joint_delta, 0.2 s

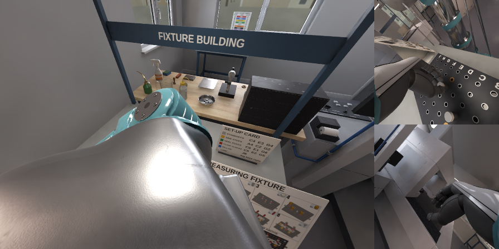R joints 28 52 -20 133 18 -72 47, 499 -277 448, 56 0 -83, 83 0 56, 26, tips 15 26 125, 24 67 125, 6 67 126. L joints -57 0 50 99 84 -76 -118, -52 386 60, 0 -1 -100, -69 72 -1, 8, tips 15 -34 125, 24 -57 125, 6 -57 125. Torso joints 535. Base. Head 80 46. Camera 31 79 733, 12 69 -71, 99 -17 0

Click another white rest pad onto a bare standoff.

Rt500500500i500500500m500500500 L502501499494499502497492t501492498i499505498m500503498 B500500500 E499500
